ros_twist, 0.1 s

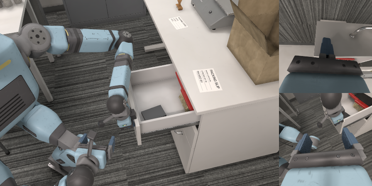R 461 134 268, -39 84 -37, 91 42 1, 90. L 447 325 112, 13 20 -97, -64 77 7, 0. Camera 841 -119 1001, -39 53 -75, 84 54 -5

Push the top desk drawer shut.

right_twist: {linear: {x: 0.000, y: 0.000, z: 0.000}, angular: {x: 0.00, y: 0.00, z: 0.00}}
right_gripper: {position: 0.090}
left_twist: {linear: {x: 0.154, y: 0.155, z: -0.011}, angular: {x: 0.33, y: -0.25, z: -0.15}}
left_gripper: {position: 0.000}
